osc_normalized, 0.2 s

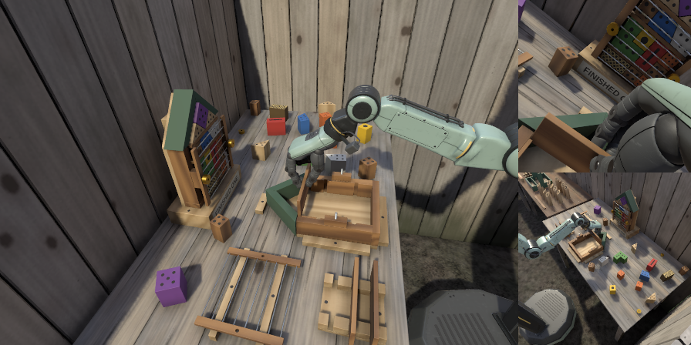R 666 -184 117, 3 -1 -100, 96 -28 3, 3, tips 20 46 148, 30 68 150, 8 68 150, -13 51 67. Base. Camera 738 463 637, 6 -80 -59, -99 -1 -10

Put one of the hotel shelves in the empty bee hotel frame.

[-0.002, 0.003, -0.085, 0.000, 0.000, 0.000, 1.00, 0.000, 0.000, 0.000, 0.000, 0.000, 0.000, 0.000, 0.000, 0.000, 0.000, 0.000, 0.000, 0.000, 0.000, 0.000]
